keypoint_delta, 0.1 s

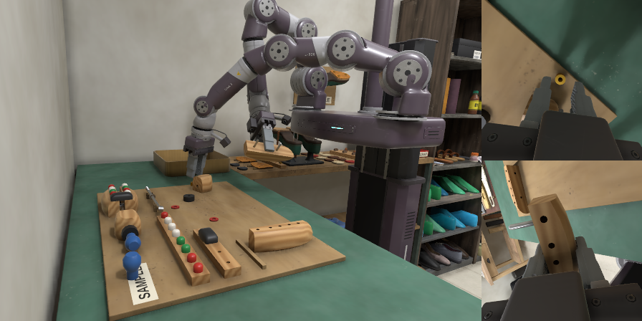R 80 153 912, 10 71 -70, -32 69 65, 38. L -144 242 996, -17 98 12, 54 -1 84, 30. Base. Camera 298, 1 19 98, 100 -3 0

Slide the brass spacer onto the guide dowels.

R500500500497506506503493493 L501505501499499499497499500 B500500500
